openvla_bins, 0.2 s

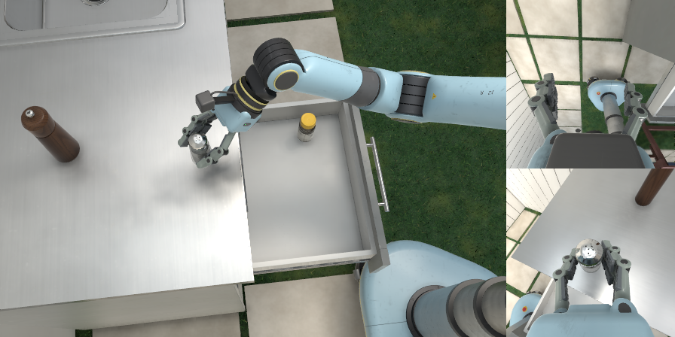R -105 -30 908, -64 60 49, -53 -80 29, 38. L -21 540 820, 2 33 94, -11 -94 33, 104. Camera 1853, -1 -33 -94

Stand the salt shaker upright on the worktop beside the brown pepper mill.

92 118 132 128 133 144 64 128 128 128 128 128 128 255
